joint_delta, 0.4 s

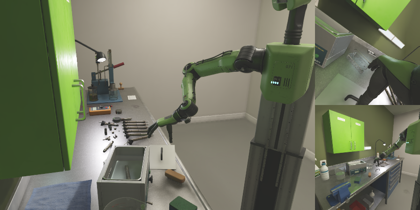R joints -40 70 122 -75 109, 328 -485 127, 11 -18 -98, 52 -82 21, 96, tips 15 -12 123, 21 105 124, 4 105 125, -12 104 122. Torso joints 894. Camera 1238 178 701, -76 -57 -33, -60 80 1

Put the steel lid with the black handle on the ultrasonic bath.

R483491474550502466t500520501i500474501m500478500r500480500
